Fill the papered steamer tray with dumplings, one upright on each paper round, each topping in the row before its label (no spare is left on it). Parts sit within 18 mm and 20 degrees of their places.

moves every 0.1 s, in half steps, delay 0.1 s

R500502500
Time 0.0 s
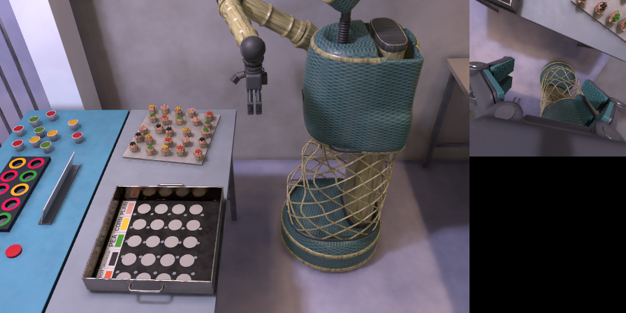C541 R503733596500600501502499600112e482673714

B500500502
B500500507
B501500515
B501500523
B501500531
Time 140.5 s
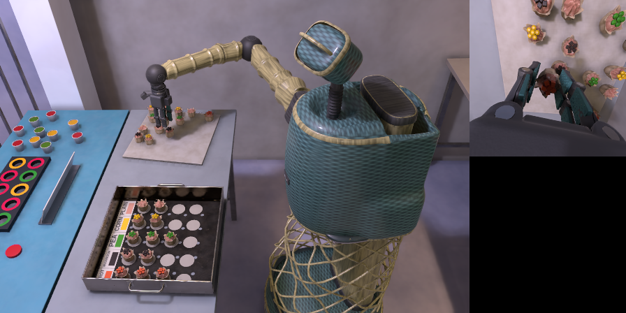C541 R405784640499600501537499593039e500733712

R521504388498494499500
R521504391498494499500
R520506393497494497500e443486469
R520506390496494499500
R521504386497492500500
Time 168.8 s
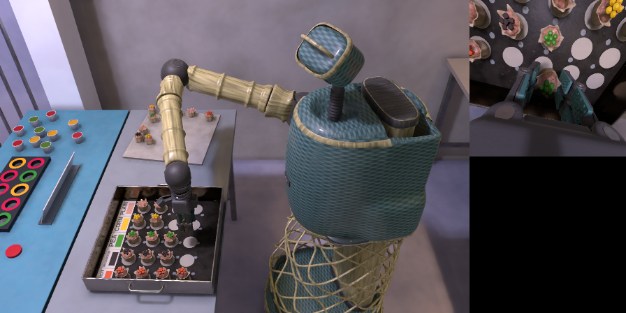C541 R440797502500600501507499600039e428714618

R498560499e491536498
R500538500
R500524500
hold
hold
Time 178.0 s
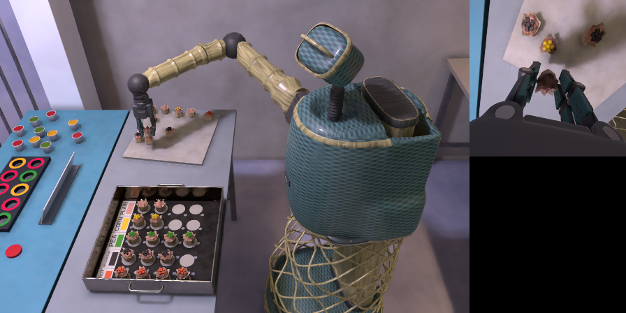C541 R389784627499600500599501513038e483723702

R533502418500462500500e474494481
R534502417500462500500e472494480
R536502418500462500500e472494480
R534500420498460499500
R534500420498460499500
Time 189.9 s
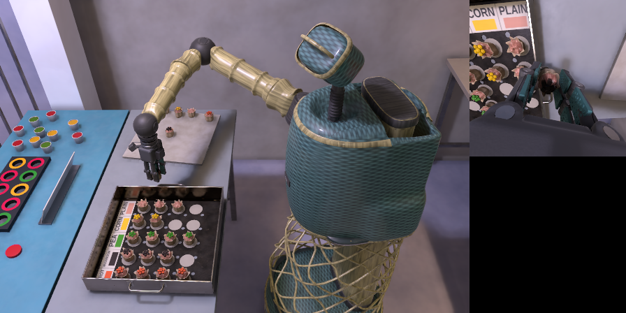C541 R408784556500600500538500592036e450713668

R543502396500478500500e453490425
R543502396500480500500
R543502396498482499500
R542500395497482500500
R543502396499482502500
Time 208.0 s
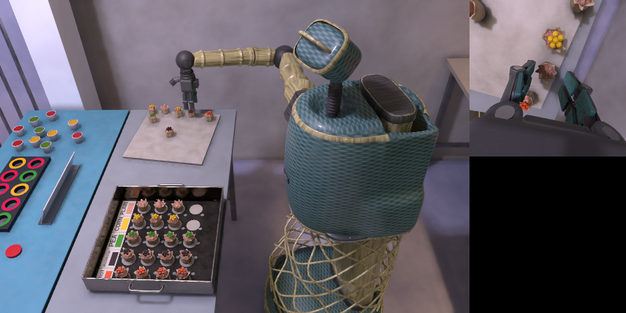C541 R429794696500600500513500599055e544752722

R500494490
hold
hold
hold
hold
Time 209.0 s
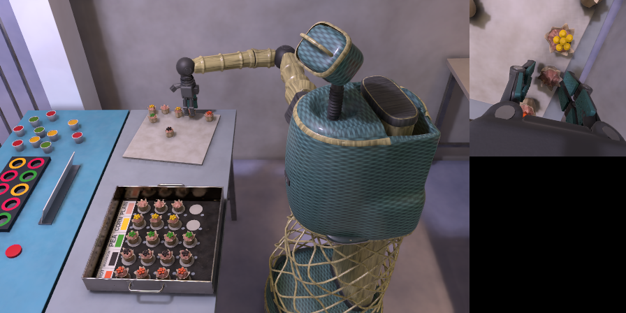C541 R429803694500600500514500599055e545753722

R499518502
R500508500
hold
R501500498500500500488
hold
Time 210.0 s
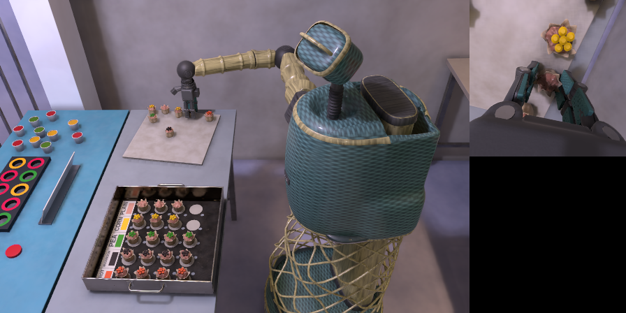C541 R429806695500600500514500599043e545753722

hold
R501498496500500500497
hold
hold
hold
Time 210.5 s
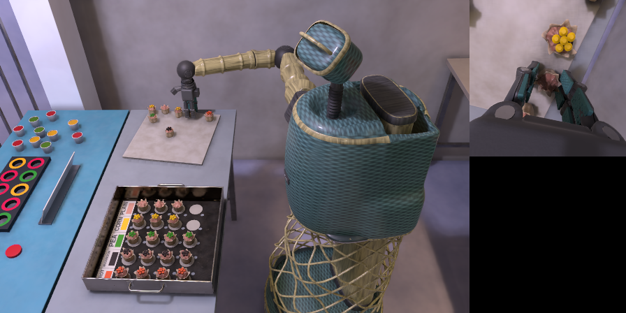C541 R429806695500600500514500599041e545753722

R501500498500500500496
hold
hold
hold
hold
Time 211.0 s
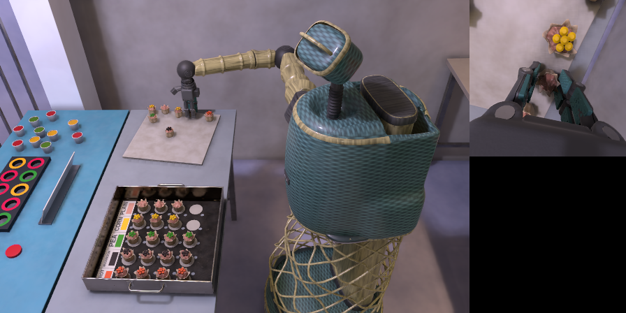C541 R429806695500600500514500599037e545753722

hold
hold
R500502500
R499504504
R501506506
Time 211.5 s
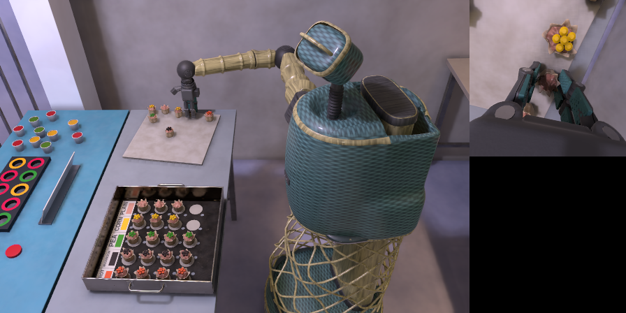C541 R429806695500600500514500599037e545753722

hold
hold
R499504502
hold
hold
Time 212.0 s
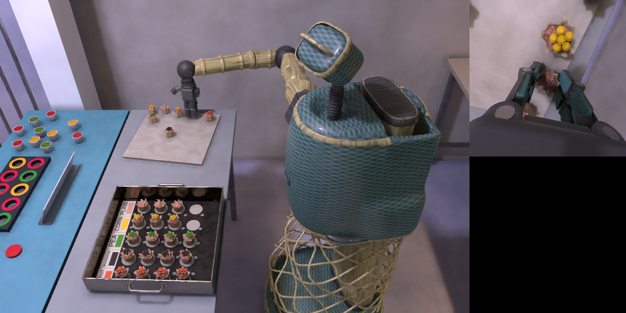C541 R429806696500600500514500599037e546753722

R500480500
R501454498
R502436491
R500458490
R501486493
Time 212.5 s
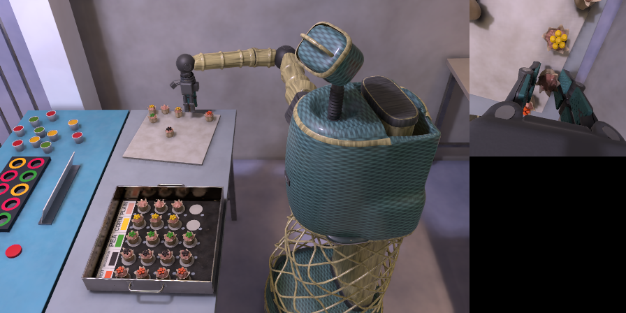C541 R429796695500600500514500599037e545753722

hold
hold
R502478488
R503458474
R506448445
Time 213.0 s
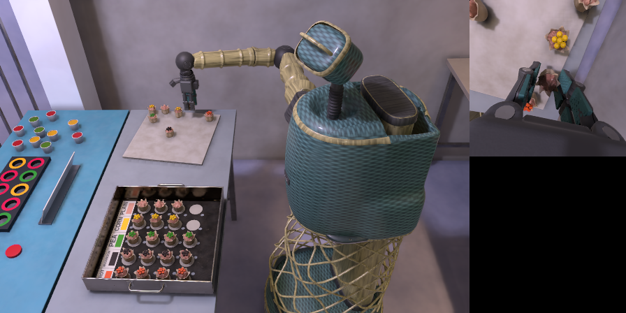C541 R429791692500600500514500599037e544752722

R509452419
R509464397
R511478385
R511490382
R511496382498498499500
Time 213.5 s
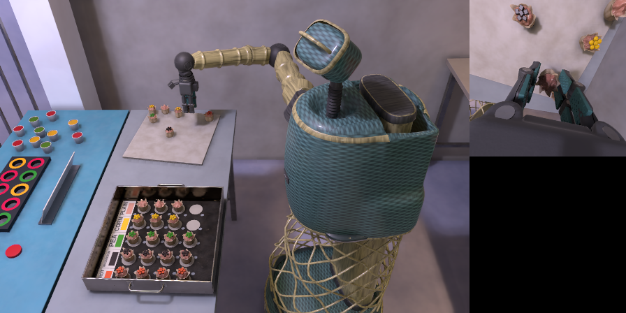C541 R431784668500600501514500599037e535748722

R509502384
R511504385498498499500
R510504390
R510504392497498500500
R509506394497496500500
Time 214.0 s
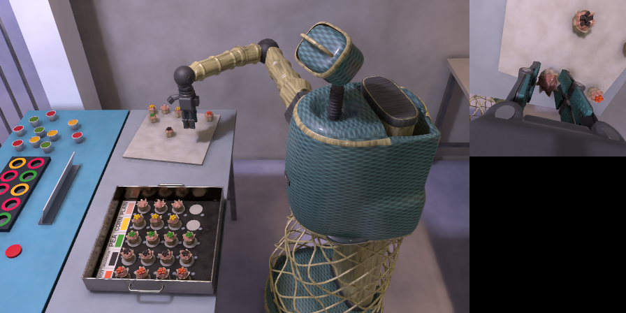C541 R434783636499600501513499599037e520740719

R509508397
R507508393497498497500
R511504385498498499500e413462465
R512502384498498499500
R512502384498496499500
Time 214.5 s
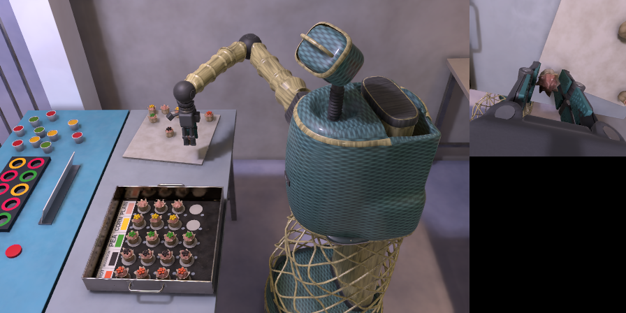C541 R437784604500600501510499599037e498729710

R510502387
R508504388497498500500
R510502387497498500500
R512502384
R511502385498498499500e407464414
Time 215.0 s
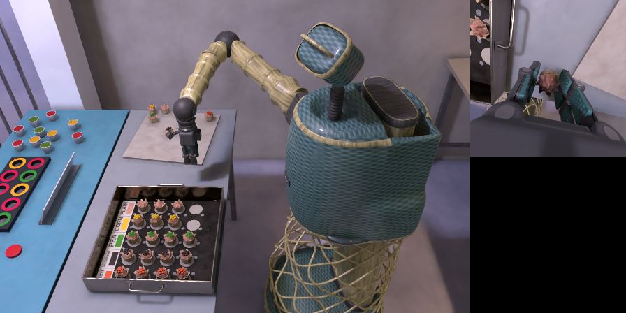C541 R440784575500600501508499600037e472717692

R508502385e410470408
R508504385e415470405
R511510385e418476398
R511530395
R508554408
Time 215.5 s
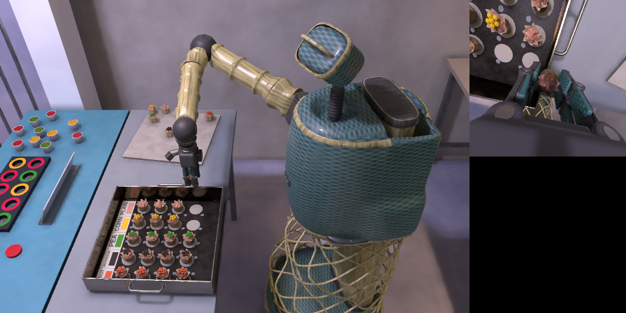C541 R442786548500600501508499600037e450710666

R505578440
R500588469
R499578489e481540485
R500560497e489532494
R498540499499498502500e494522498
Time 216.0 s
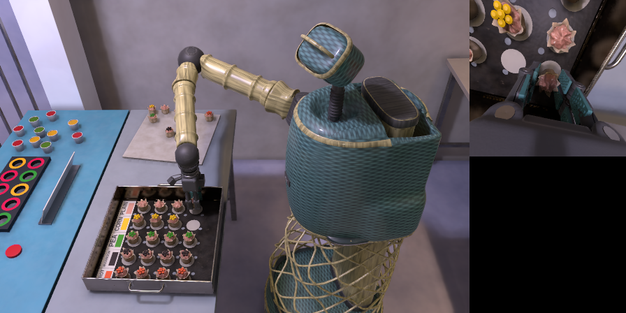C541 R443805540500600500508500600037e441717656

R500524500
hold
R500504500
hold
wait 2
R500502500500500500511
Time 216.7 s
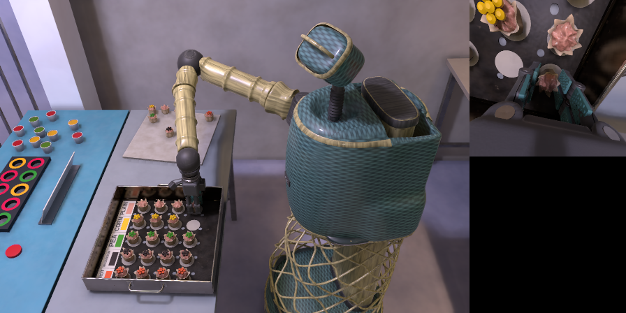C541 R443808540500600500507500600037e441719656

hold
hold
hold
R501490498
R501468498
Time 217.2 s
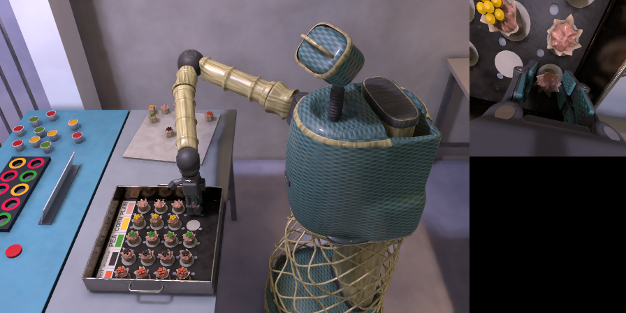C541 R443807540500600500507500600048e441719656

R500442503
R498422512
R494424536500502500500e536470545
R487440570e555488578
R481466596501506498506e567506595
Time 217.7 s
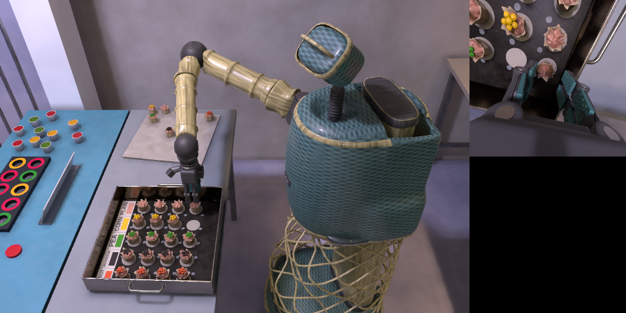C541 R442791545499600500507500600048e449711666

R480488607501510498500e573520598
R480500607500514500500e578526594
R479502609502516501500e582528590
R479502609503520500500e583530585
R479502609501522498500
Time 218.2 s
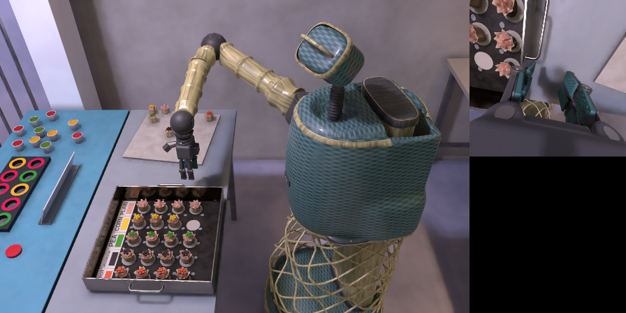C541 R436787577500600500521500598054e470718691

R477502608500524500500
R479504609502528501500
R479504609503530500500
R479502609503530500500
R479502609503530500500
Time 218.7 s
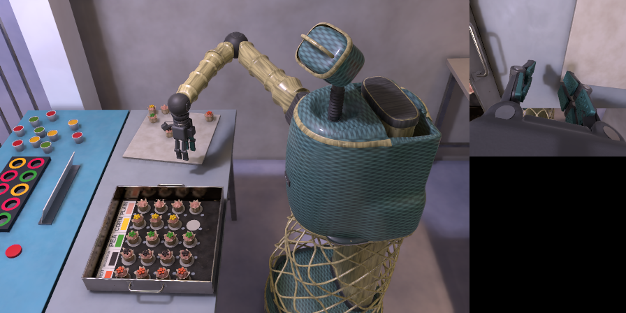C541 R430787606500600499544500590054e494727708

R479502609502532501500
R477502608502532501500
R479502609503532500500
R479500609501532498500
R479502609502532501500
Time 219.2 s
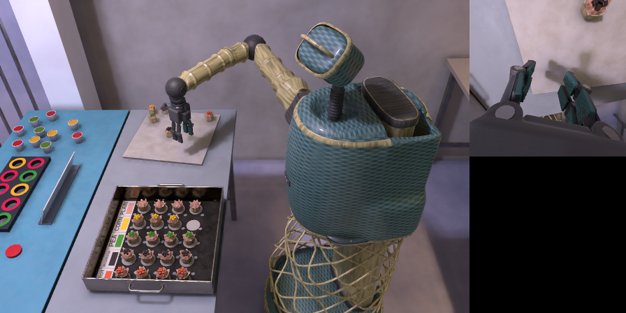C541 R425787632500600500566500575054e513737717

R477502608502530501500
R479502609503528500500
R477500608503526500500
R477502608502524501500
R477502610502520501500
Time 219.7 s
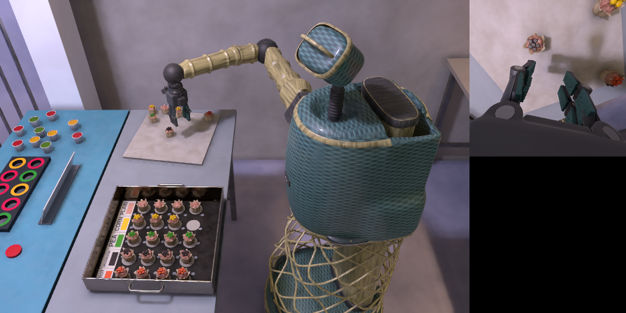C541 R420787661500600499583500556054e525743720

R477502610503516500500
R477506608503514500500
R478512606502512501500
R482522591
R487528564
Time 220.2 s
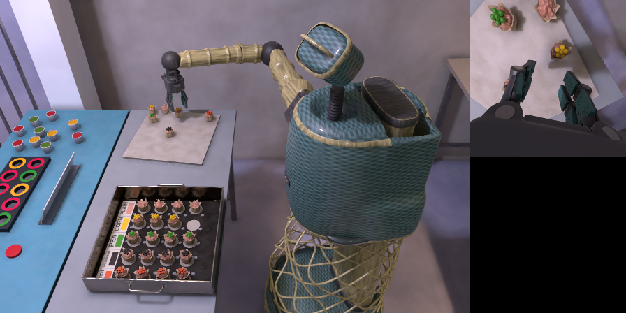C541 R414789690500600499590500544054e530747721

R491526534
R494512511
hold
hold
R503494490503502500500
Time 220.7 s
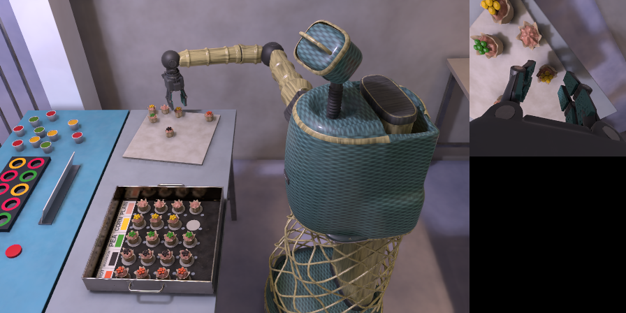C541 R412794698500600499590500544054e530747721

hold
hold
R501526493e503496503
R501554493
R501558496
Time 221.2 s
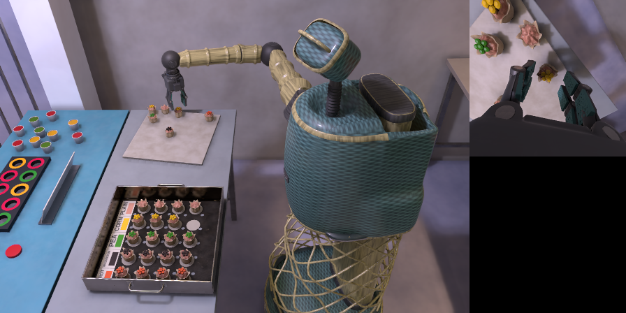C541 R413799697500600500590500544054e530746721

R500544500
R500530500
R500518500
hold
hold
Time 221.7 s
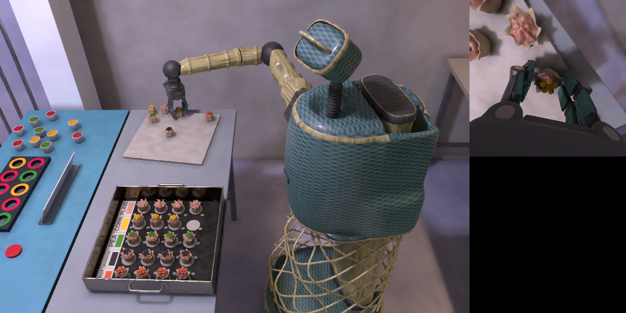C541 R413806696500600500590500544054e530746721

R502502501
R502502501500500500487
hold
R500502500
hold
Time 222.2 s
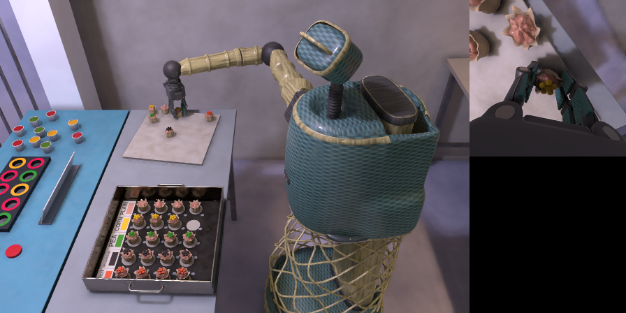C541 R413806697500600500590500543042e530747721

hold
R500502500500498500497
hold
R501502498500500500500
hold
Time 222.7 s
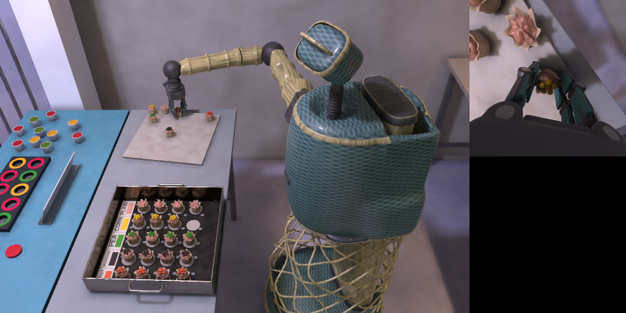C541 R413806697500600500590500544039e530747721

R501502498500500500497
hold
hold
hold
hold
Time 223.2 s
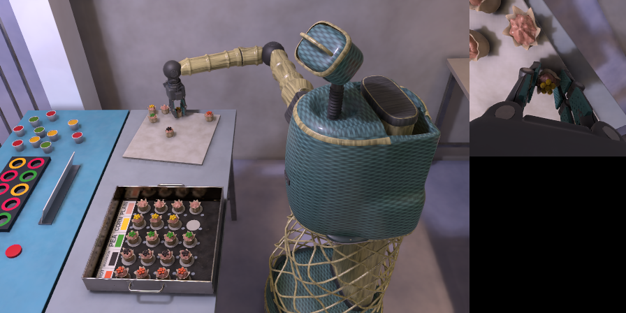C541 R413806697500600500590500544036e530747721

hold
R501480498
R500454497
R502428488
R504416473
R510426441500498500500
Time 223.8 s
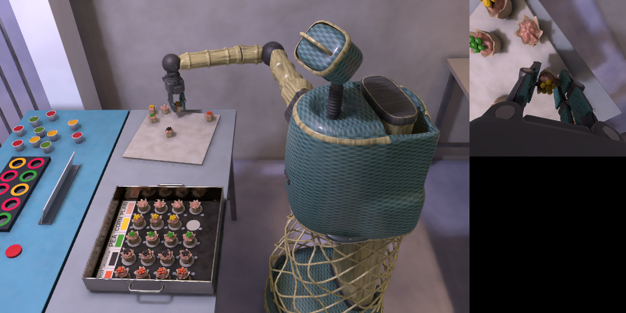C541 R413793695500600500590500544036e530746721

R515442412500496500500
R519464391501492498500
R519480384501488498500
R518492383501486498500
R519500384500484500500
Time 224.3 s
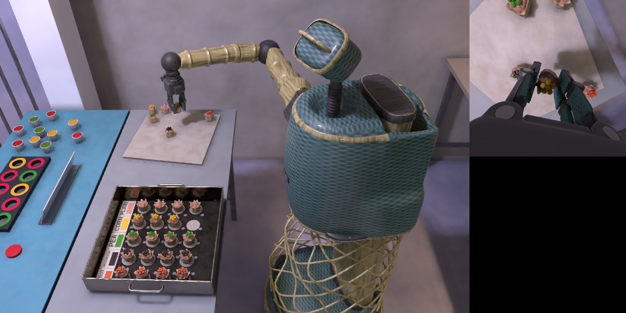C541 R417784669500600501586500551036e523742720

R518502386498480499500
R518504389498478499500
R516504392498478499500
R516506395497476500500
R518506396497474500500
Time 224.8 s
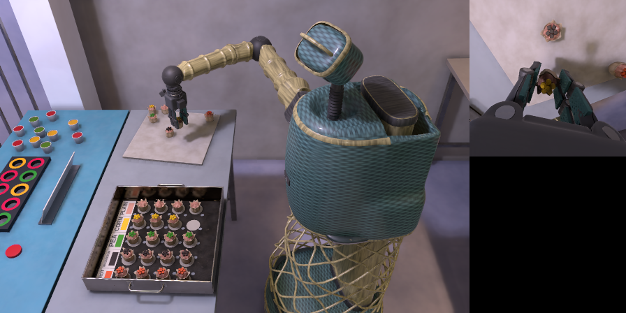C541 R422783638499600501574499567036e512736716

R518508399497472497500e445482481
R517508400497472497500e439480476
R520508387498470499500e430472469
R519502381500470500500
R519498384500472500500
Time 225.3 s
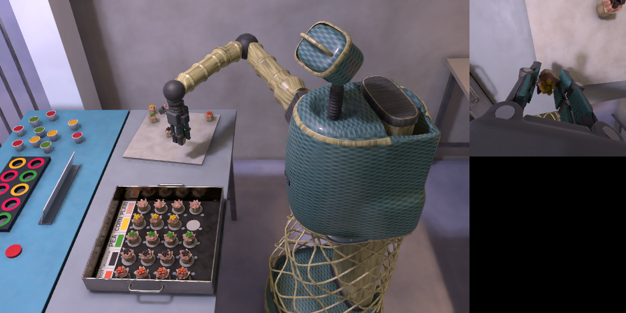C541 R427784608500600501552499585036e495728709

R520500387498472499500
R520504390498472499500
R517504393497474500500
R516504392497474500500
R518502389498474499500e419472429
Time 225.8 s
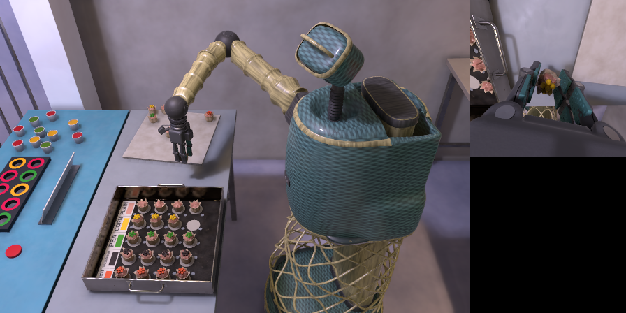C541 R432784579500600501530500595036e473717693

R520502387498476499500e418474420
R517502390500480500500e420472414
R517502390500482500500e422476408
R518502389497484500500e431474408
R520502390497486500500e436474404
